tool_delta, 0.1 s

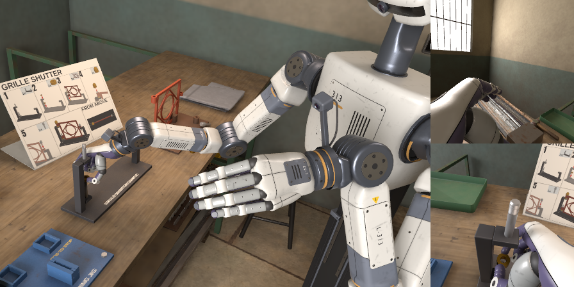R -287 705 883, -26 87 -42, -85 0 53, 8, tips 18 30 107, 18 62 108, 6 44 66, -10 42 58, -21 41 53. L 51 341 457, -78 58 23, 54 42 73, 96, tips 15 12 123, 21 -106 124, 4 -106 125, -13 -107 122, -28 -104 102. Camera 811, 7 51 86, 99 -14 0

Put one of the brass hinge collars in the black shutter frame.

R496500508500500500497t500501499i501496498m500500499r500500500l500500500 L501500500500500500500
